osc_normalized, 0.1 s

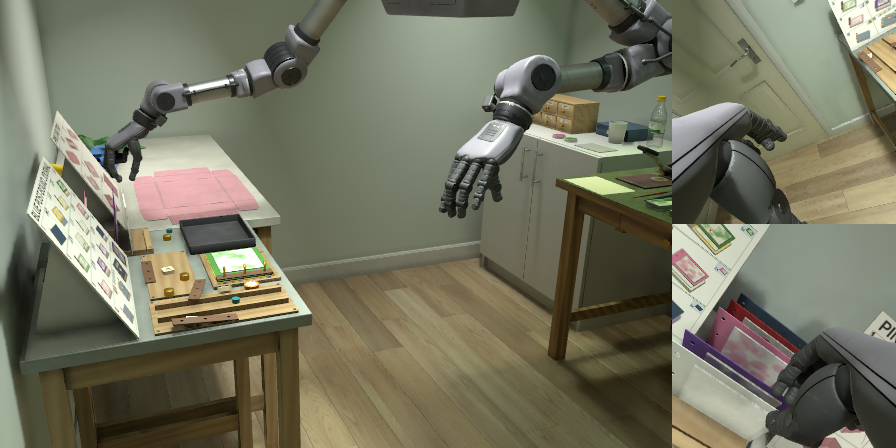R 529 -569 162, 1 0 -100, 96 -26 1, 15, tips 15 32 125, 22 62 126, 5 62 125, -11 40 66, -27 38 59. L 217 314 266, 0 0 -100, -100 0 0, 96, tips 15 12 123, 26 -105 124, 5 -106 125, -16 -106 122, -40 -102 103. Base. Camera 1008 1030 595, -54 -77 -33, -82 58 0

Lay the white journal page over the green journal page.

[0.021, -0.002, -0.053, 0.005, 0.017, 0.001, 0.68, 0.000, 0.000, 0.000, 0.000, 0.000, 0.000, 0.000, 0.000, 0.000, 0.000, 0.000, 0.000, 0.000, 0.000, 0.000, 0.000, 0.000, 0.000, 0.000, 0.000, 0.000, -1.00, 0.000, 0.000, 0.000, 0.000, 0.000, 0.000, 0.000, 0.000, 0.000, 0.000, 0.000, 0.000, 0.000, 0.000, 0.000, 0.000, 0.000, 0.000]
